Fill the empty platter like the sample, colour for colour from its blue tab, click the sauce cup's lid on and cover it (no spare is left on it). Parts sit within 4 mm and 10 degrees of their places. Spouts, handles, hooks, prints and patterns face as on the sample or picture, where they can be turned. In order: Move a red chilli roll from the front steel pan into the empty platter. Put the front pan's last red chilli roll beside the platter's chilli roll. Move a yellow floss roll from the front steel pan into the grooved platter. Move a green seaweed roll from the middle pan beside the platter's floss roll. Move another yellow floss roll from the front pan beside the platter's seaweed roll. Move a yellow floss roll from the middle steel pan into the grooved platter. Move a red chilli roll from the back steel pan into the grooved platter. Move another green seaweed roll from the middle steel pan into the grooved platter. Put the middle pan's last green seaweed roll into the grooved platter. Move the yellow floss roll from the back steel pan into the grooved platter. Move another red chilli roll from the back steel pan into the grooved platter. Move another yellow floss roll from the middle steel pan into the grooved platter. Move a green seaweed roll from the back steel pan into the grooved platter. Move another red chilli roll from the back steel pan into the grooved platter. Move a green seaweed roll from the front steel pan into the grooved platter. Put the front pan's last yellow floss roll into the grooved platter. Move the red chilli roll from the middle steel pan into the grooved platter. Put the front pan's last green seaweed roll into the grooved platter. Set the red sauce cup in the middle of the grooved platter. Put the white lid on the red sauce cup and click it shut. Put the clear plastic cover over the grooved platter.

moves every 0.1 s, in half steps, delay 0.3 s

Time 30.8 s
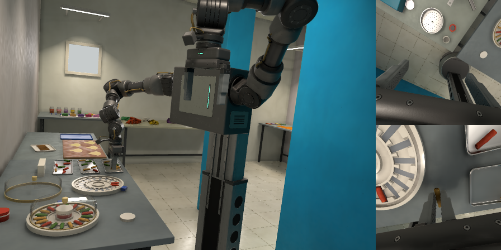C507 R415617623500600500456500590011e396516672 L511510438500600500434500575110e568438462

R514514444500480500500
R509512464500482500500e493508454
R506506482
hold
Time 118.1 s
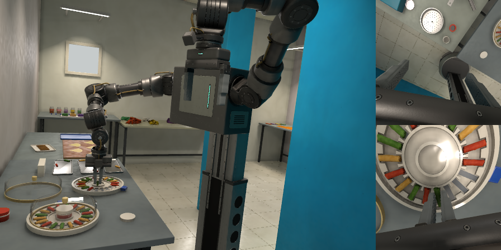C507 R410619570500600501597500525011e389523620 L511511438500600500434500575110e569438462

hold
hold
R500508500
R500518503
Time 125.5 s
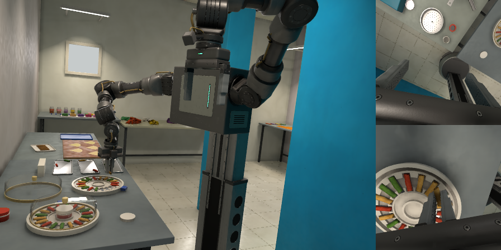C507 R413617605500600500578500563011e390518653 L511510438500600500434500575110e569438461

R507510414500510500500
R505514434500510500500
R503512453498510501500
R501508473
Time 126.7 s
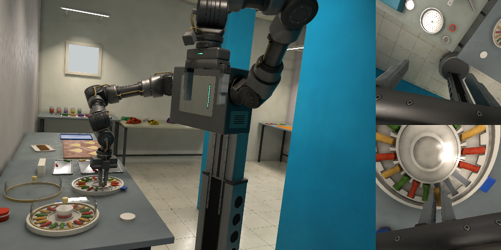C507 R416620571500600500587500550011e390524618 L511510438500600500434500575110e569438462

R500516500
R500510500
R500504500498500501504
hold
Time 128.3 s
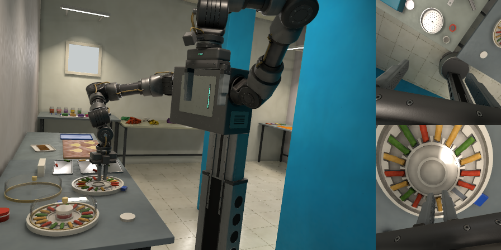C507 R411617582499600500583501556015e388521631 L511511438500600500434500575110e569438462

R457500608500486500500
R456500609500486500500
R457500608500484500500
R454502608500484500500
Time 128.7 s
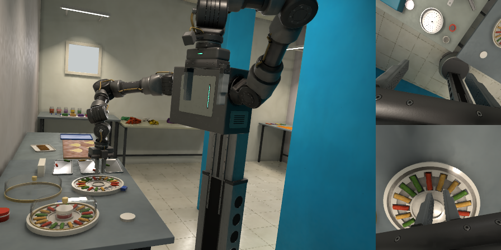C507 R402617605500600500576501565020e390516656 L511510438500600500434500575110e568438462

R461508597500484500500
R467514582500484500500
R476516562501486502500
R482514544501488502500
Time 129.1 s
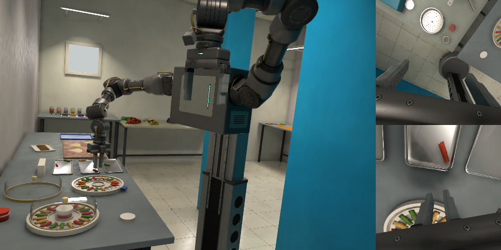C507 R393617627500600499568500573020e398512677 L511510438500600500434500575110e569438462

R488510526500490500500
hold
hold
R502500499
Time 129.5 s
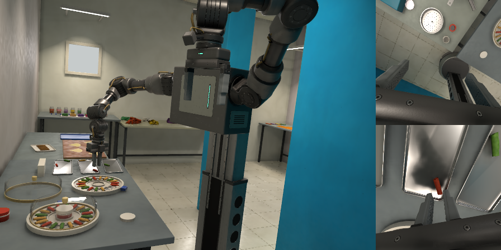C507 R387620641500600500560500580020e403510686 L511510438500600500434500575110e569438462

hold
R499508498
R496520495
R495526494
R497524497
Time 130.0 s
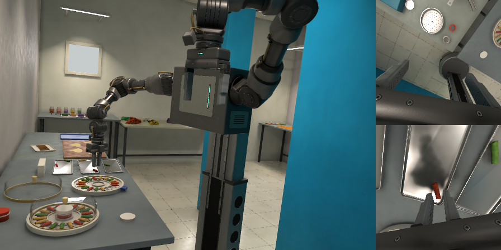C507 R386621643500600500558500581020e403510686 L511510438500600500434500575110e569438462

R499514498e493502488
R499506498
R496500495
R497500497
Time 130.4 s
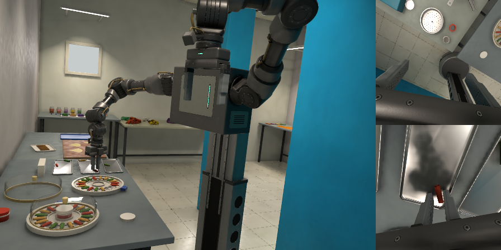C507 R385625642500600500558500581020e402513683 L511510438500600500434500575110e569438462

R496502495
R497506497
R500508500
hold
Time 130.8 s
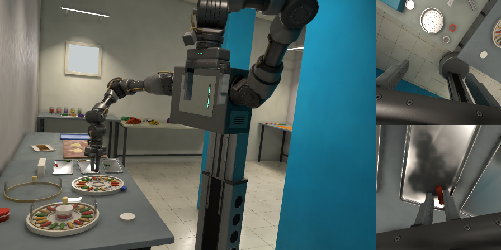C507 R385626641500600500558500581020e401512682 L511510438500600500434500575110e569438461

hold
R500500500501500502491
hold
R502500499500500500500
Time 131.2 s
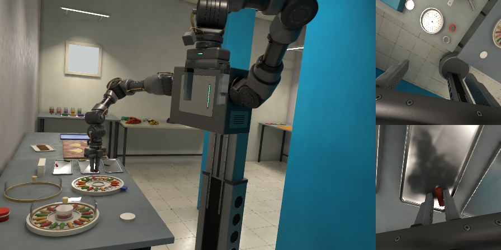C507 R385627641500600500558500581020e401513681 L511510438500600500434500575110e569438461

hold
R500496500
R500486500
R500472497
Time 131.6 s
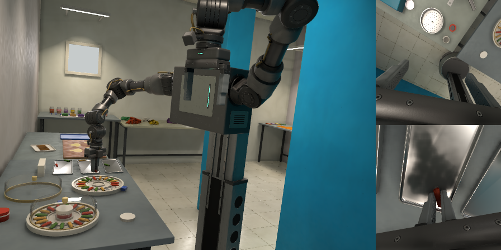C507 R385627641500600500558500581011e400513681 L511510438500600500434500575110e569438461

R508458485
R519452466500502500500
R536464437
R547480412500502500500
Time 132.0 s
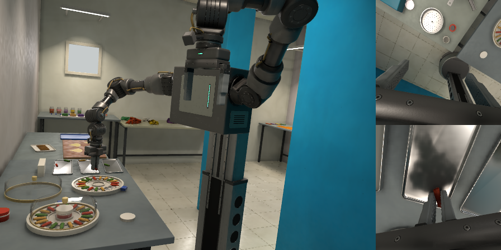C507 R385623640499600500558501581011e401512682 L511510438500600500434500575110e569438461

R553492401502502499500
R554498399502504499500e459516412
R555500397e460516401
R555500400500502500500e467522397
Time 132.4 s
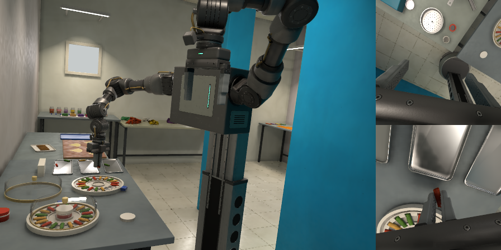C507 R393617626499600500560501580011e398511678 L511510438500600500434500575110e569438461

R555500403500502500500e473522395
R556500402500502500500e478520386
R555502400500504500500
R553504401
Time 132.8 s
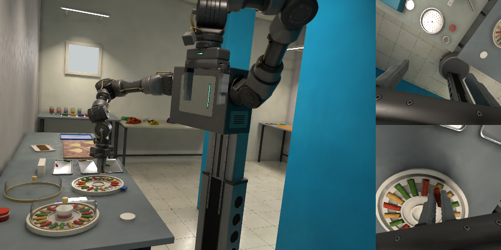C507 R404617605499600500561500579011e391515658 L511510438500600500434500575110e568438462

R546510415500502500500
R538512433499502498500
R529514450499502498500
R517510468500502500500
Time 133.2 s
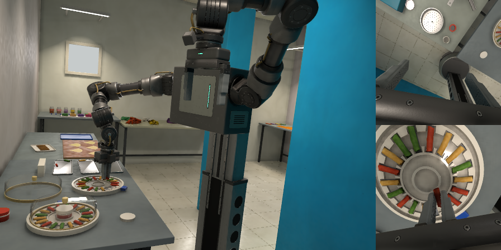C507 R416617584499600500563500578011e388520634 L511510438500600500434500575110e569438462

R509506482
hold
hold
hold
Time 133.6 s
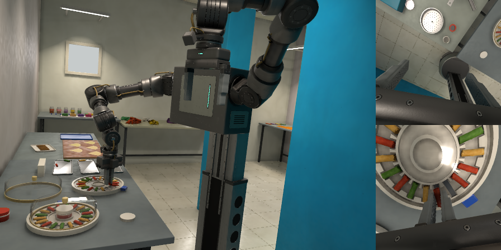C507 R421620575500600500564500577011e389524620 L511510438500600500434500575110e568438462

R500510503
R500518503
R498522501
R499518498
R500514500
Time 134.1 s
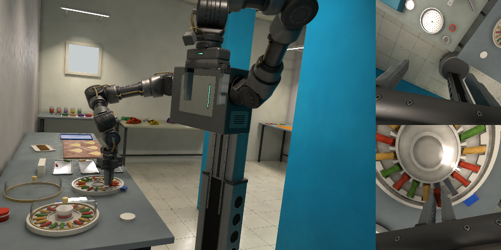C507 R421621575500600500564500577011e390525619 L511510438500600500434500575110e568438462

R501508502500500500504
hold
R500500500
hold
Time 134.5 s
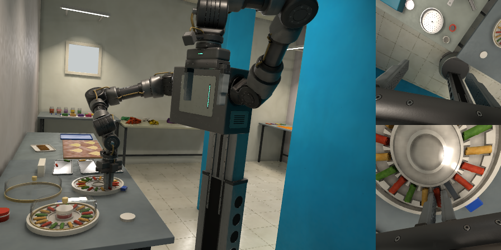C507 R421625575500600500564500577011e390528619 L511510438500600500434500575110e569438461

R499498498
R500486500
R500472503e491476505
R495464522e488470523
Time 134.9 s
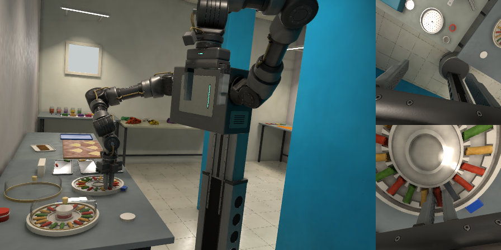C507 R421625575500600500564500577015e390528619 L511510438500600500434500575110e569438461

R489464546500498500500e485468551
R480474573500496500500e488474580
R474488591500496500505e495482600
R474498600e501484611
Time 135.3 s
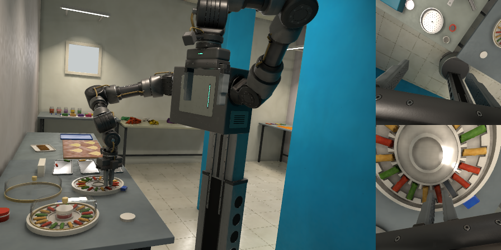C507 R420620576500600500564500577015e389524621 L511511438500600500434500575110e569438461

R472500601500496500500
R472498598
R474500600500496500500
R475500599
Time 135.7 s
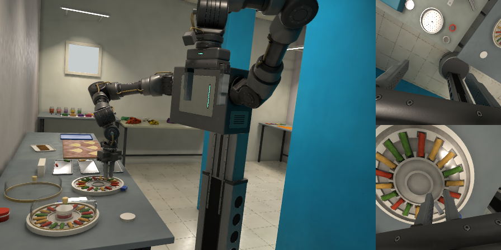C507 R416617594500600500562500578020e388520640 L511510438500600500434500575110e569438461

R475500599500496500500
R474500600
R474500600500496500500
R474500600
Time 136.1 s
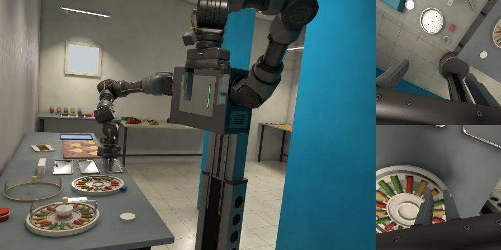C507 R410617615500600500560501580020e393516665 L511510438500600500434500575110e569438461

R472498598500496500500
R472498598
R472500598500496500500
R472502598
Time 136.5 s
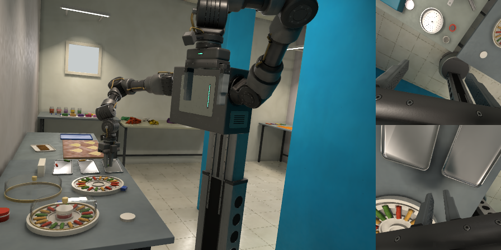C507 R404617636500600500558500582020e403511686 L511510438500600500434500575110e569438461

R474506597500496500500
R476512587
R480516573500498500500
R485516554501498502500
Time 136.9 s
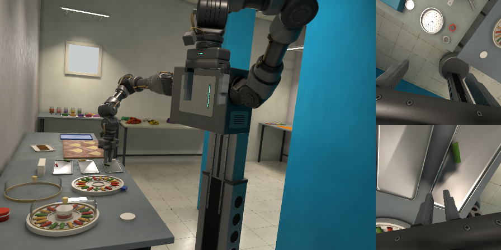C507 R398617656500600499556500583020e414505699 L511510438500600500434500575110e569438461

R490512535501496502500
R494506518
hold
hold
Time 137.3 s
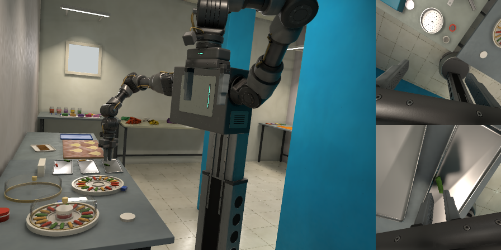C507 R394620672500600500554500584020e419503704 L511510438500600500434500575110e569438461

hold
R499514498
R496526495500502500500
R497528497
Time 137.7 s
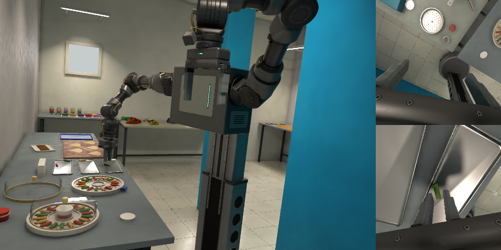C507 R393621674500600500553500585020e419503704 L511510438500600500434500575110e569438461

R499518498
R503510503
R504502505
R505500506
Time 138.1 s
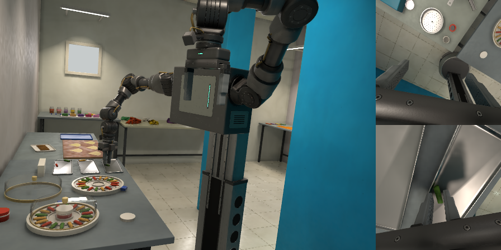C507 R393625674500600500554500584020e416505702 L511510438500600500434500575110e569438462

R505500506
R505500506
R505500506
R504504505
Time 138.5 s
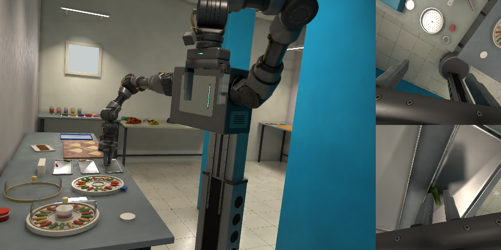C507 R393626675500600500554500584020e416505701 L511510438500600500434500575110e569438461

R501508502
hold
hold
R500500500
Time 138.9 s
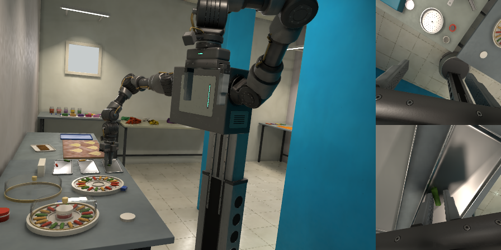C507 R394627676500600500554500584020e417505702 L511510438500600500434500575110e569438461

R500500500500500500490
hold
hold
hold
hold
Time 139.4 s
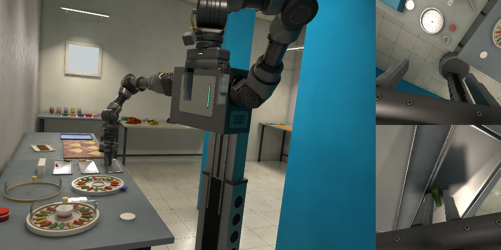C507 R394627676500600500554500584020e416505701 L511510438500600500434500575110e569438461

hold
R500494500
R500480500
R504464492500498500500
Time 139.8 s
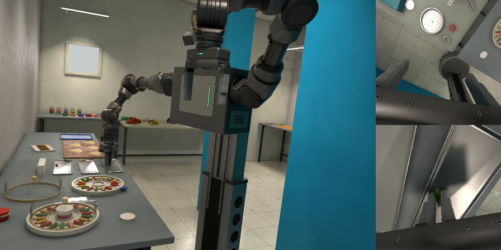C507 R394627676500600500554500584010e416505701 L511510438500600500434500575110e569438461

R508452475
R518458446500496500500
R526472416500494500500
R533486395500492500500
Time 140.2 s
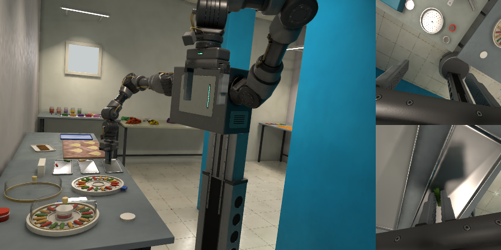C507 R394623675500600500553500585010e418503703 L511510438500600500434500575110e569438461

R532496391500494500500
R533500389502494499500e442532439
R534502391500494497500e436528426
R534500391499494498500
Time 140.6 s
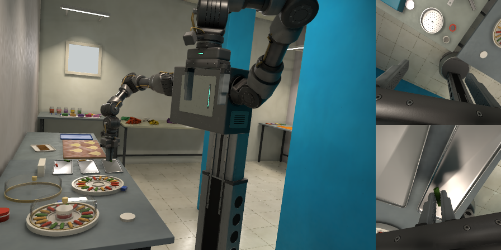C507 R398617663499600500551501586010e416504701 L511510438500600500434500575110e569438462

R534500391500494500500
R534500391500494500500
R535500388500492500500
R534500391500492500500
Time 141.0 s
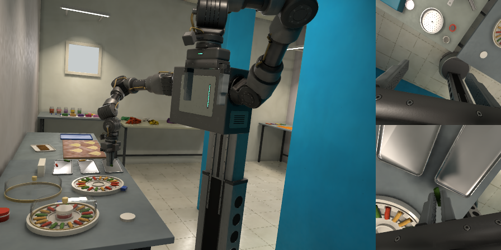C507 R406617637500600500546500589010e403510686 L511510438500600500434500575110e569438461

R536500390500494500500e460524367
R536500390500494500500e469518359
R533502389500494500500
R531506399500494500500
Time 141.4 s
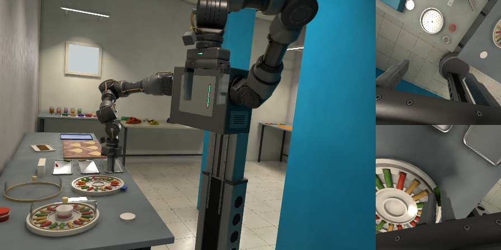C507 R414617614500600500542500591010e392517663 L511510438500600500434500575110e569438462

R528510415500494500500
R522514435500494500500
R514514457499494498500
R508508475
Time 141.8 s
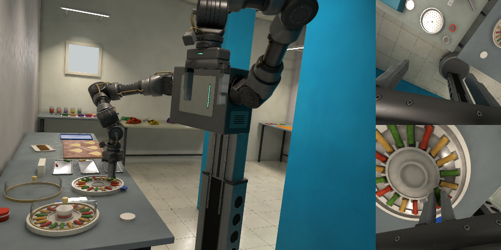C507 R421618591499600500538500593010e388521635 L511511438500600500434500575110e569438461

hold
R502500499
hold
hold
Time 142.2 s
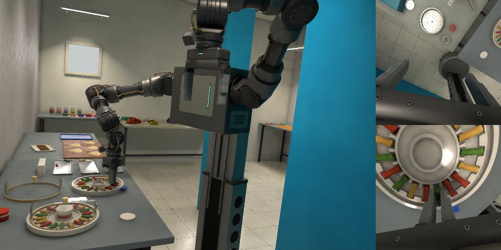C507 R424620581500600500534500594010e389525623 L511511438500600500434500575110e569438461

R498510501
R498520501501500502500
R500522503
R500518500
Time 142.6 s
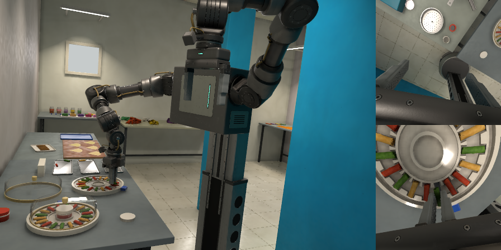C507 R424620580500600499534500594010e389525623 L511510438500600500434500575110e569438461

R500514500
R500508500500500500504
hold
hold
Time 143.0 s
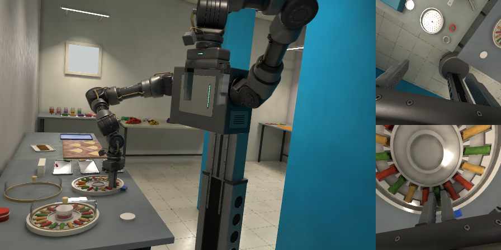C507 R424625581500600500534500594010e390527623 L511510438500600500434500575110e569438461

hold
R500498500
R500486500
R500472500
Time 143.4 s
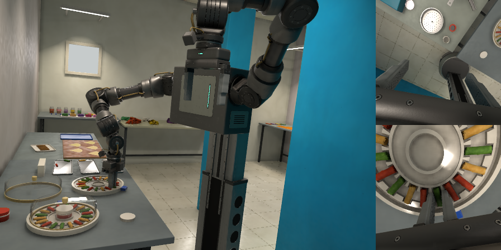C507 R424625581500600500534500594014e390528623 L511510438500600500434500575110e569438461

R500458500
R500448500e489460496
R500442500e487454497
R500444500e490448490
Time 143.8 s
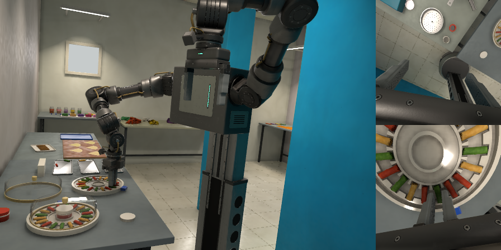C507 R424621581500600500534500594014e390526623 L511510438500600500434500575110e569438461

R500442500e490438488
R500444500e491442492
R500452500e495458497
R500466500e497472497
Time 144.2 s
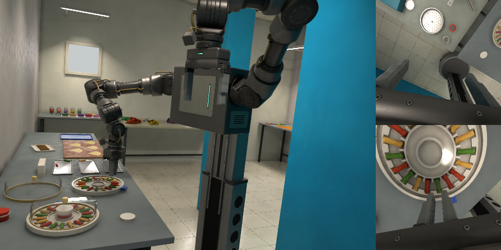C507 R424609580499600500534500594014e388517622 L511510438500600500434500575110e568438462

R500482500
hold
R500500500
hold
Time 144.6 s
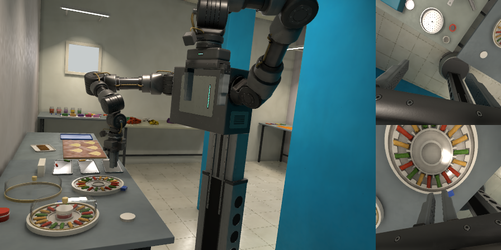C507 R424600581499600500534500594014e386508621 L511510438500600500434500575110e568438462

B500500501
B500500509
B500500525
R502500499 L503500500 B500500544
R505498496 L507502496 B500500557
R506498495500498500500 L509502495 B500500564
